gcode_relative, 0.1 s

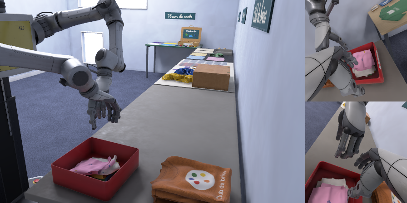R 666 -156 205, 0 0 -100, 33 95 0, 69, tips 12 9 134, 25 94 135, 6 94 136, -12 94 132. L 594 -57 201, 0 -1 -100, -33 94 -1, 68, tips 12 -9 134, 25 -93 136, 6 -94 135, -11 -94 131. Base. Camera 1109 -899 586, -30 90 -33, 95 33 3

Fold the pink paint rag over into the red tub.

T1 G91 G1 X-4.1 Y2.8 Z3.2 A0.1 B0.1 C-2.2 S79.5
T2 G91 G1 X-3.1 Y16.0 Z2.2 A0.1 B0.1 C3.1 S79.1
